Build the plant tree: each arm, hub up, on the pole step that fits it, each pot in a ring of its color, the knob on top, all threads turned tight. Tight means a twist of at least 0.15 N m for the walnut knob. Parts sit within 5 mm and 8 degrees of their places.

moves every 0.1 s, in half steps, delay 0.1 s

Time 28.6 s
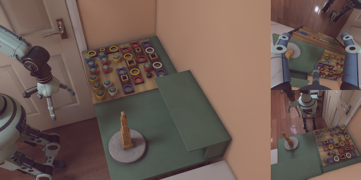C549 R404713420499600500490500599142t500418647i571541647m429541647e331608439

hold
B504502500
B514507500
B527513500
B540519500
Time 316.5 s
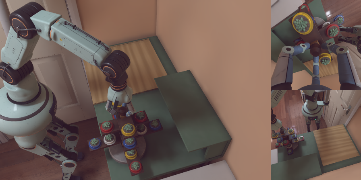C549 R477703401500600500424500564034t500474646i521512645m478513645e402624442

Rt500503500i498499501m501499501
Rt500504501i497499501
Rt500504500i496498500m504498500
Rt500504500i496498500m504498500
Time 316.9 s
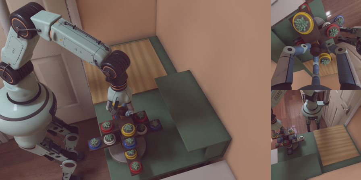C549 R477704401500600500423500564031t500476647i520512647m479512646e403624442

Rt500501500i500499500
Rt500505498i494496497m505497498
Rt500515494i482489490m517490491
Rt500520490i475486485m523487486
R500500500500508500500t500518492i478487487m521488488
R500500500500546500500t500516492i479488488m519489489
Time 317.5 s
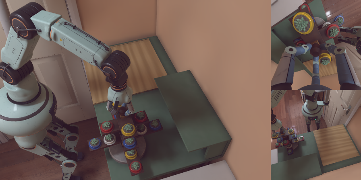C549 R477704401500600500425500566026t500479646i518511646m483510646e403624442

R500498500500588500500i480488488
R500498500500606500500i479487487m519488488
R500500500502608501500t500518491i477486485m522487486
R500500500502610501500t500520489i474485483m524486484
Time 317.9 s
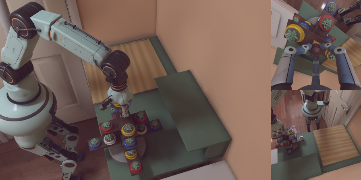C549 R477704401500600500477500597026t500479646i518511646m482510646e402624442

R500498500502612501500t500522489i473484482m525485483
R499498502500610500500
R499498502500610500500t500522488i472484481m526484482
R499498502502612501500
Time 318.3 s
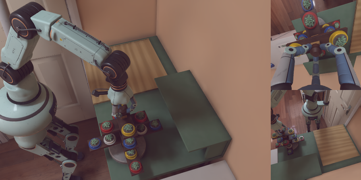C549 R477704401500600500557500582025t500479646i518511646m483510645e402624442

R499498502502610501500
R499498502502610501500
R499498502500610500500
R499498502500610500500
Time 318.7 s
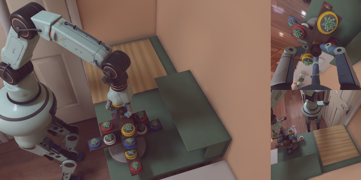C549 R477704400500600500599500513025t500479646i517511646m482510645e403624442

R499498502501612498500
R499498502503610499500
R499498502502608501500i473482481m527485482
R500498500502610501500
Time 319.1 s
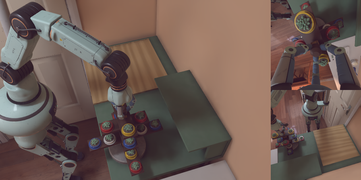C549 R477704400500600500570500428025t500479646i517511646m482510645e403624442

R499498502500612500500
R499498502500610500500
R501498503501610498500
R500498500501608498500
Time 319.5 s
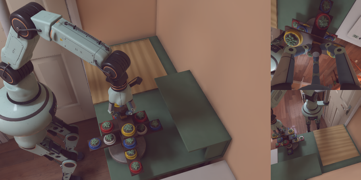C549 R477704400500600500503500400025t500479646i518511646m483511645e403624442

R500498500502608501500
R502498501502612501500
R500498500500610500500
R500498500500612500500
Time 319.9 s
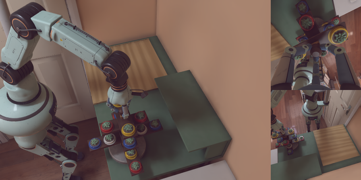C549 R477704401500600500429500430025t500479646i518511646m483511645e403624442

R500498500500610500500
R500498500500610500500
R500498500500604500500t500517492i478487487m521487487
R500498500500566500500t500506498i492495497m508495497
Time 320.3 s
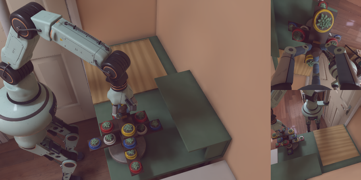C549 R477704401500600500400500505025t500479646i518510646m483510645e403624442

Rt500499500i501500500m499501500
Rt500497500i503501500m498502500
R500500500t500496500i504502500m496502500
Rt500494500i506503500m494503500
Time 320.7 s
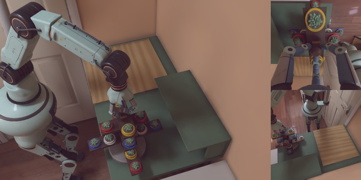C549 R477704401500600500403500524031t500476646i520512646m481512646e403624442

Ri505503500
hold
hold
hold
hold
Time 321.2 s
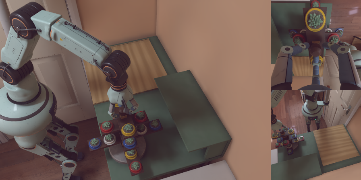C549 R477704401500600500403500524043t500471646i526515646m475515646e403624442

R500500500500454500500
R500500500500408500500
R500500500500390500500
R500500500500392500500
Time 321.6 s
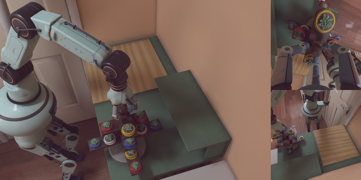C549 R477704401500600500402500480043t500471646i526515646m475515646e403624442

R500500500500390500500
R500500500498390499500
R500500500499388497500
R500500500500388500500
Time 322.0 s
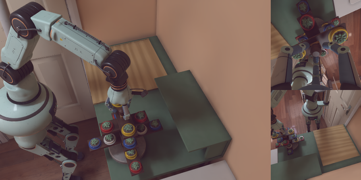C549 R477704401500600500449500414043t500471646i526515646m475515646e403624442

R500500500500390500500
R500500500500390500500
R500498500498390499500
R500498500498390499500
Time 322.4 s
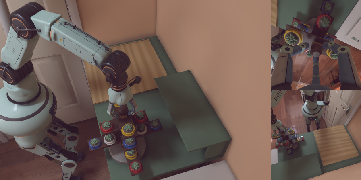C549 R477704401500600500529500404043t500471646i526515646m475515646e402624442

R500500500500390500500
R500500500500390500500
R500500500500388500500
R500500500498390499500
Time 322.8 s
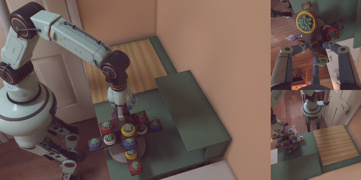C549 R477704401500600500590500457043t500471646i526515646m475515646e402624442

R500500500498390499500
R500500500497390501500
R500500500497388501500
R500500500500390500500
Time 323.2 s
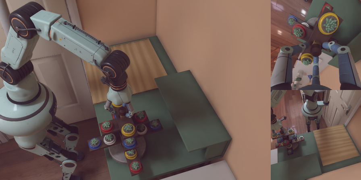C549 R477704401500600500592500538043t500471646i526515646m475515646e402624442

R500500500500392500500
R500500500498390499500
R500500500498390499500
R500500500500388500500
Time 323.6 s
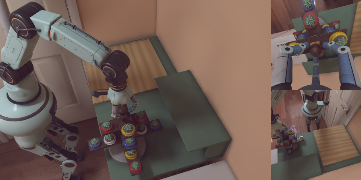C549 R477704401500600500534500594043t500471646i526515646m475515646e402624442

R500500500499390502500
R500500500498392499500
R500500500498390499500t500504499i494497498m505497498
R500500500498398499500t500502500i498499500m501499500
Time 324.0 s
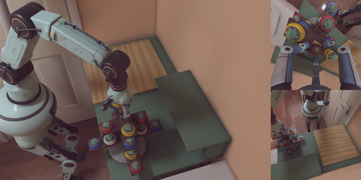C549 R477704401500600500453500588043t500471646i526515646m475515646e402624442

R500500500500436500500t500505499i493496498m507496498
R500500500500478500500t500499501i501501501m498501501
Rt500499501i502501501m498501501
R500500500500500500500t500503501i498499502m501499502
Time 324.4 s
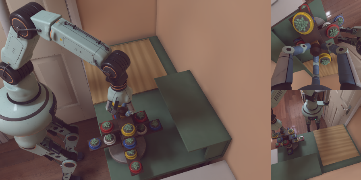C549 R477704401500600500423500564035t500474646i521513646m478513645e402624442

Ri497498501
Rt500505500i496497500m504498500
Rt500505500i496497500m505497500
Rt500507497i492495496m508496496
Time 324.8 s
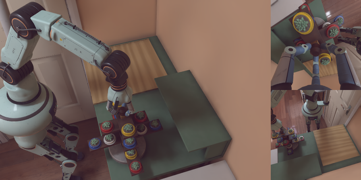C549 R477704401500600500423500564029t500478647i519511647m481511647e403624442

Rt500512494i484491491m515491492
R499500502500508500500t500514493i481489489m517490490
R500498500500546500500t500513494i484490491m515491492
R500498500500588500500t500514493i483490490m516490491
R500498500500608500500t500516493i481489489m518489490
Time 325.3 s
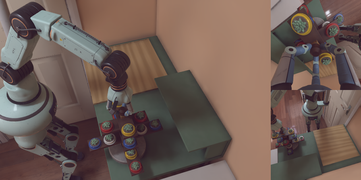C549 R477704401500600500433500574026t500479646i518510646m482511646e402624442

R500498500502610501500t500518491i478488486m521487487
R500498500502608501500t500520490i475486484m524485485
R499498502500610500500t500521489i474485483m525485484
R499498502500612500500m525485483
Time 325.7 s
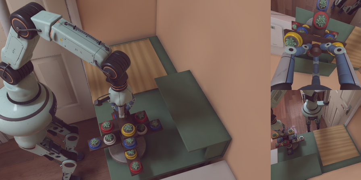C549 R477704401500600500508500600026t500479646i518510646m482511646e403624442

R500498500502610501500
R500498500502610501500
R499498502500612500500
R499498502500610500500
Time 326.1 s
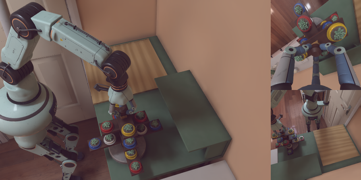C549 R477704401500600500579500561025t500479646i518510646m482510646e403624442

R499498502503610499500
R499498502503610499500
R499498502500612500500
R499498502500612500500t500521489i473485482m525484483
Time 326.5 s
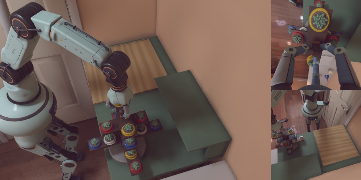C549 R477704400500600500596500472025t500479646i518510646m482511646e403624442

R499498502500610500500
R499498502502612501500
R499496502503610499500
R499498502501610498500
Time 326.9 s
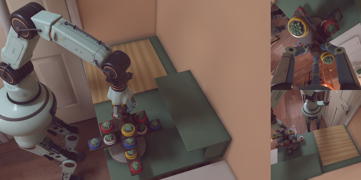C549 R477704400499600500544500410025t500479646i517511646m482511646e403624442

R499498502500610500500
R499496502500608500500
R499498502500610500500
R499498502502612501500
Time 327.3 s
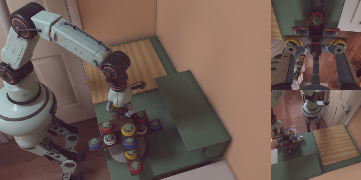C549 R477704400500600500473500404025t500479646i518511646m482511646e403624442

R499496502503610499500
R499498502500612500500
R499498502500610500500
R501498503500608500500
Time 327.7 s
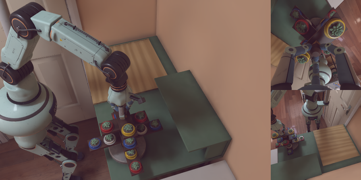C549 R477704400500600500410500456025t500479646i518510646m482510646e403624442

R499498502500604500500t500517492i479488488m520487488
R499496502500564500500t500506498i492496497m507495497
R500498500500522500500t500499500i501501500m499501500
R500498500t500497500i502502500m497502500
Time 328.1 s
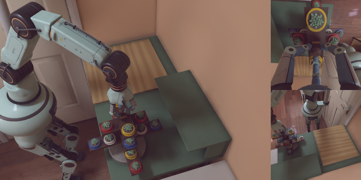C549 R477704401500600500403500522026t500478646i518510646m482511646e402624442

Rt500495500i504502500m496502500
Rt500493500i506504500m494503500
Rt500495500i505503500
hold
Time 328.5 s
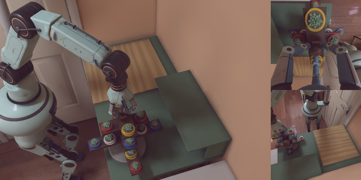C549 R477704401500600500403500524039t500472646i523514646m477514646e402624442

hold
hold
R500500500500454500500
R502500501500408500500
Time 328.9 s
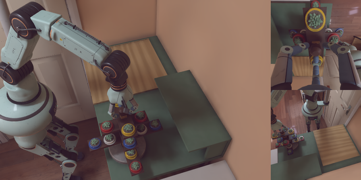C549 R477704401500600500401500511043t500470646i526515646m475515646e402624442

R502500501500390500500
R500500500500390500500
R498500499500388500500
R500500500498388499500
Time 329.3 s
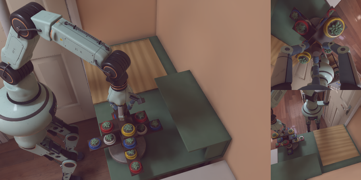C549 R477704401500600500425500434043t500470646i526515646m475515646e403624442

R500500500498390499500
R500500500500390500500
R500500500500392500500
R500500500500390500500
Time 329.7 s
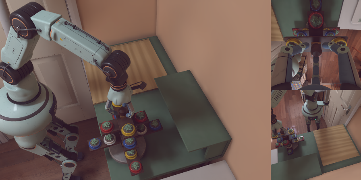C549 R477704401500600500488500401043t500470646i526515646m475515646e403624442

R500498500500390500500
R500500500500390500500
R500500500498390499500
R500500500498390499500
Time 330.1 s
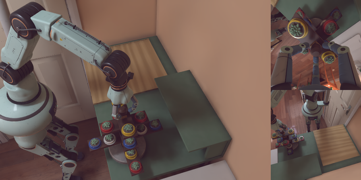C549 R477704401500600500573500432043t500470646i526515646m475515646e402624442

R500500500500390500500
R500500500500388500500
R500500500500390500500
R500500500498388499500
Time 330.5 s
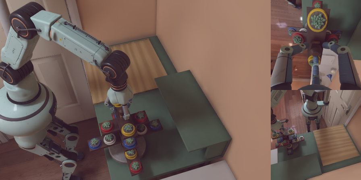C549 R477704401500600500600500497043t500470646i526515646m475515646e402624442

R500500500498388499500
R500498500498388499500
R500500500499390502500
R500500500499390502500
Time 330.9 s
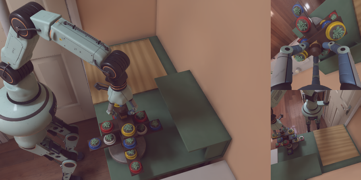C549 R477704401500600500569500572043t500470646i526515646m475515646e402624442

R500500500498388499500
R500500500498388499500
R500500500498388499500
R500500500500390500500
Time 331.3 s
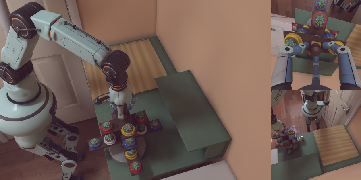C549 R477704401500600500482500598043t500470646i526515646m475515646e402624442

R500500500500392500500t500504499i494496498m505497498
R500500500498400499500t500502500i498499500m501499500
R500500500498436499500t500506499i492496498m507496498
R500500500500476500500t500499501i501501501m498501501
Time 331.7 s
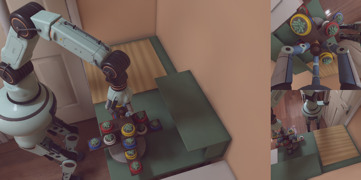C549 R477704401500600500426500567037t500473646i523513646m477513645e402624442

R500500500t500505499i494496498m506497499
Rt500503501i498499501m501499502
hold
Rt500498501i503501501m502499501
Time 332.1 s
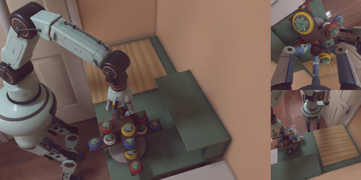C549 R477704401500600500423500564030t500477647i520512646m480512647e402624442

Rt500504498i495497498m505497498
Rt500512495i485492493m514492493
Rt500515494i482490491m516491491
R500498500500508500500t500516493i480489489m519489489
R500498500500546500500t500518492i478487487m522487487
R500498500500588500500t500519491i476486486m523486486
